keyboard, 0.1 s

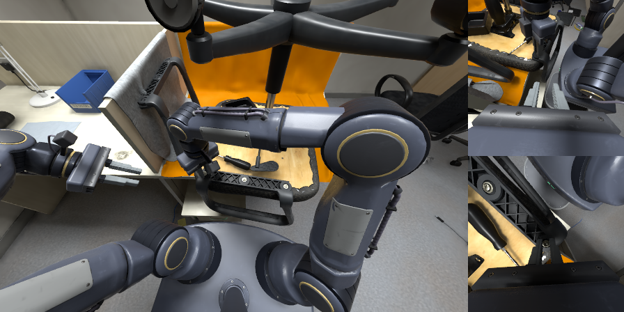R -100 463 262, 1 100 -1, -73 0 -68, 14. L -277 389 206, 76 64 9, 11 0 -99, 26. Base. Head 9 54. Camera 571, 0 81 58, 100 0 0

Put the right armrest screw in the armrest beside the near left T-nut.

R> x14
